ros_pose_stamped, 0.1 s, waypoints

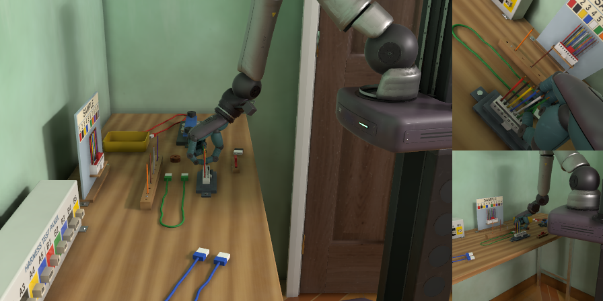R 464 -162 48, 6 7 -100, 99 9 7, 0, tips 18 38 104, 19 51 107, 6 45 63, -10 43 56, -22 42 51. Base. Camera 689 1033 548, -22 -91 -35, -97 23 1
pose: {position: {x: 0.4641, y: -0.1617, z: 0.0476}, orientation: {x: 0.675, y: 0.737, z: 0.046, w: 0.001}}
gripper: {position: 0.0000}
thumb: {thumb_x: 0.0180, thumb_y: 0.0380, thumb_z: 0.1045}
index: {index_x: 0.0194, index_y: 0.0510, index_z: 0.1066}
middle: {middle_x: 0.0064, middle_y: 0.0447, middle_z: 0.0632}
ring: {ring_x: -0.0102, ring_y: 0.0428, ring_z: 0.0558}
little: {little_x: -0.0220, little_y: 0.0418, little_z: 0.0506}
base: {forward: 0.0000, left: 0.0000, turn_left: 0.000}

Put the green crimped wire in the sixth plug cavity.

pose: {position: {x: 0.4634, y: -0.1616, z: 0.0468}, orientation: {x: 0.675, y: 0.737, z: 0.039, w: 0.003}}
thumb: {thumb_x: 0.0180, thumb_y: 0.0362, thumb_z: 0.1045}
index: {index_x: 0.0194, index_y: 0.0514, index_z: 0.1066}
middle: {middle_x: 0.0064, middle_y: 0.0442, middle_z: 0.0638}
ring: {ring_x: -0.0103, ring_y: 0.0430, ring_z: 0.0555}
little: {little_x: -0.0216, little_y: 0.0418, little_z: 0.0506}
base: {forward: 0.0002, left: -0.0002, turn_left: 0.000}
